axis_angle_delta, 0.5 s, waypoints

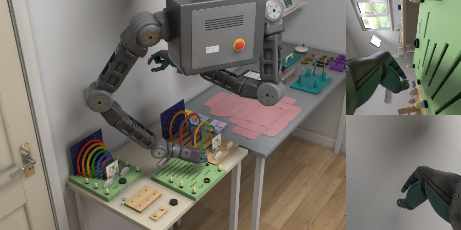R 377 131 403, 51 60 -61, 61 24 75, 11, tips 15 29 124, 15 65 126, 6 44 74, -10 40 66. L 36 18 71, 35 -78 -52, 85 50 -18, 3, tips 15 -34 124, 16 -57 126, 6 -46 63, -10 -43 57. Base. Camera -1454 685 1244, 82 -29 -50, -35 -94 -3

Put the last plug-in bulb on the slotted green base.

right position: 0.0 0.0 0.0; rotation: 0.08 0.51 0.86 0.1; gripper: 1.1; thumb: 0.0 0.0 0.0; index: 0.0 0.0 0.0; middle: 0.0 0.0 0.0; ring: 0.0 0.0 -0.1
left position: 0.6 -1.4 -2.4; rotation: 0.17 -0.66 -0.73 11.6; gripper: 0.0; thumb: 0.1 -0.4 -0.1; index: 0.0 0.3 -0.1; middle: 0.0 0.1 0.3; ring: 0.0 0.1 0.2
base: 0.0 0.0 0.0
